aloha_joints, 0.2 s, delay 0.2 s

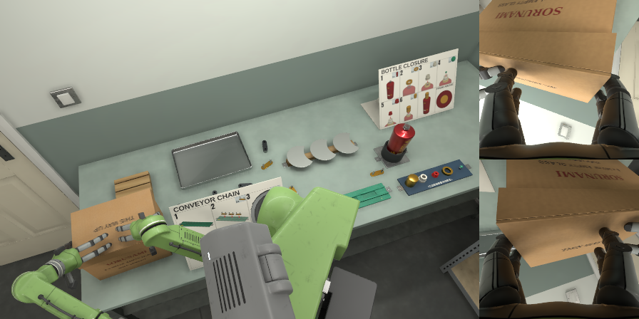R joints -19 -14 62 86 20 -122 1, 571 -121 222, 61 -17 -77, 54 80 26, 126, tips 18 -74 146, 18 71 148, -18 70 148, -18 -75 146. L joints -1 37 36 35 83 -113 -98, 698 10 223, 17 -72 -68, 84 46 -29, 126, tips 19 71 148, 18 -74 147, -18 -74 147, -18 71 148. Torso joints 680. Base. Camera -14 137 1297, 29 -50 -82, -91 -42 -6
[-0.013, 0.639, 0.633, 0.611, 1.442, -1.966, -1.709, 1.00, 0.019, 0.071, 0.148, 0.018, -0.074, 0.147, -0.018, -0.074, 0.147, -0.018, 0.071, 0.148, -0.338, -0.250, 1.076, 1.496, 0.357, -2.122, 0.012, 1.00, 0.018, -0.074, 0.146, 0.018, 0.071, 0.148, -0.018, 0.070, 0.148, -0.018, -0.075, 0.146, 0.680, 0.000, 0.000, 0.000]

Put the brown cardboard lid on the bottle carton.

[-0.009, 0.659, 0.631, 0.593, 1.457, -1.983, -1.701, 1.00, 0.019, 0.068, 0.149, 0.018, -0.074, 0.147, -0.018, -0.074, 0.147, -0.018, 0.067, 0.149, -0.330, -0.261, 1.097, 1.505, 0.379, -2.143, 0.018, 1.00, 0.018, -0.073, 0.146, 0.018, 0.070, 0.148, -0.018, 0.070, 0.148, -0.018, -0.074, 0.146, 0.680, 0.000, 0.000, -0.001]
